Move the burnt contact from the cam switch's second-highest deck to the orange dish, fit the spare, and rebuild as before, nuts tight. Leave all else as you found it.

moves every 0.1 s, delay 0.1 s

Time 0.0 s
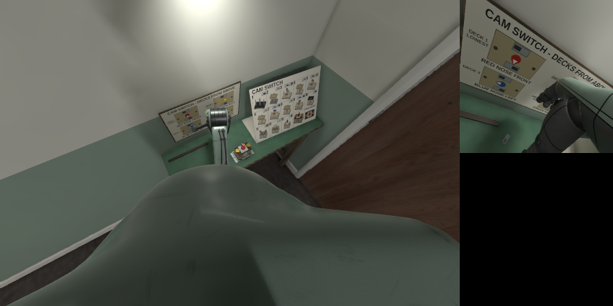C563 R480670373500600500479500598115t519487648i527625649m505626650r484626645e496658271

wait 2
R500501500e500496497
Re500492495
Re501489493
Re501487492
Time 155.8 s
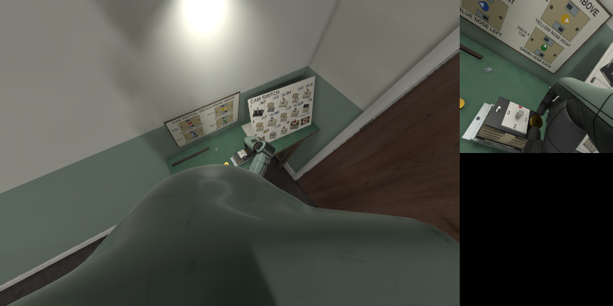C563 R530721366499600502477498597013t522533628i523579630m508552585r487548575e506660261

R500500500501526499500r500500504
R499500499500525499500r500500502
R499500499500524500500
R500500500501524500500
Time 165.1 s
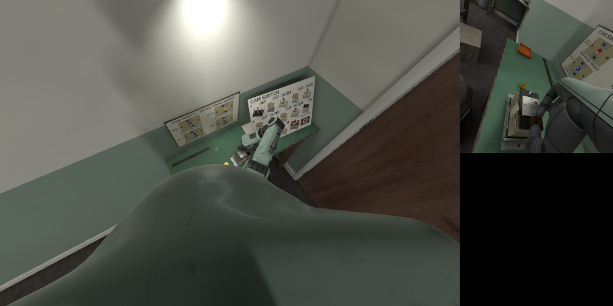C563 R529720366497600500400497496008t522537628i524574631m508554576r487552567e525642299

R500502500500506500500t500499500
R500503500500513500500t500498500i500501500
R501502499500523500500t500498500i500501500
R501502499500532500500t500498500i499502500
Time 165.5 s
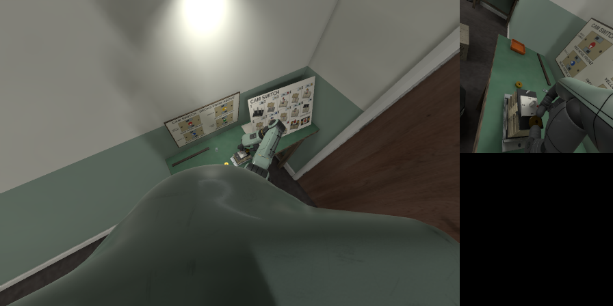C563 R530721367497600500401497510010t522536628i524576631m508554576r487552567e524644296

R500502499501537500500t500497500i499503500
R500501499501539500500
R500500499501539500500m500500501r500499501
R501500499501538500500t500501500i500501500m500499506r500498506
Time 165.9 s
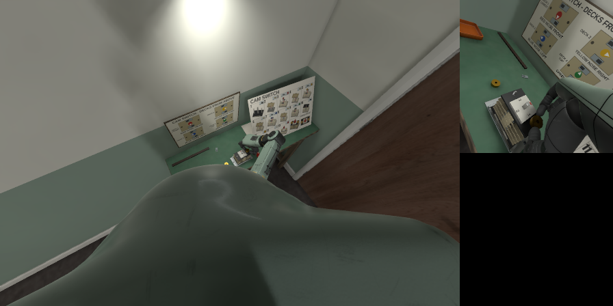C563 R530721367498600501422498562014t522533628i523579631m508554576r487552567e517654279

R500500499501537500500m500500507r500499507
R500500499501535500500m500500507r500500508
R500500499501533499500t500500501m500500507r500499506
R500500499500530499500m500499506r500498505
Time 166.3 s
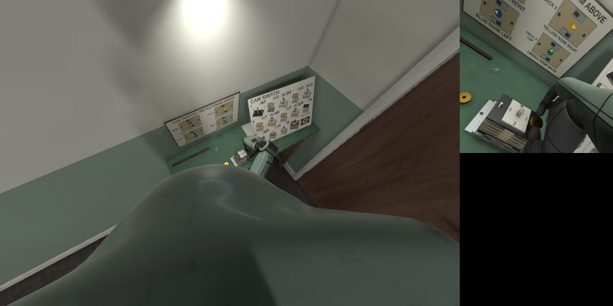C563 R531722366498600502466498594014t522534628i523579631m508553584r487550575e508659263

R499500500501528499500
R500500500501526499500m500500502
R500500499501525500500r500500501
R499499499501524500500
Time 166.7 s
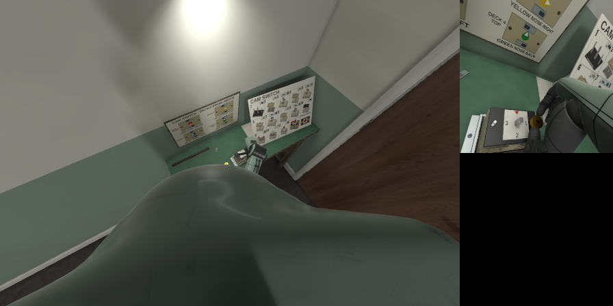C563 R531722366500600502508498600013t522533629i523580631m508552589r487548579e502661255

R499500499500524499500
R500500500500524499500
R500500500500519500500
R499500500500510500500
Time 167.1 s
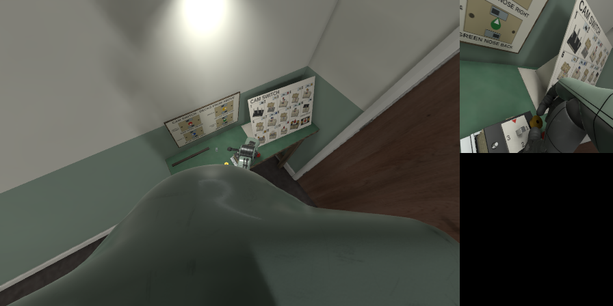C563 R531721366501600503543497590014t522533629i523580631m508553589r487548580e500661252

hold
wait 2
R500500500
Rt500503500i500497500
Rt500505500i500495500
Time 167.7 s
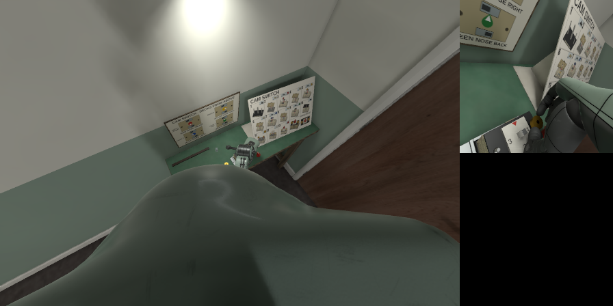C563 R530721366501600503548497588014t522533629i523580631m508553589r487548580e500661252

R500500500500499500500i501495500
Rt500498500i501495500
R500500500500496500500t500499499i500498499
R500500500500489500500t500503498i500496498m500500498r500501498
